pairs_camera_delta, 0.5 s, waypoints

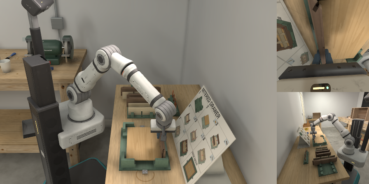R 109 212 1284, -2 60 80, -100 0 -2, 15. Camera 1717, 1 -88 -48

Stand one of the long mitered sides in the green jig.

position x=+0 y=+0 z=+0 rotation rx=+0.1 ry=+0.0 rz=+0.0 grip=+12
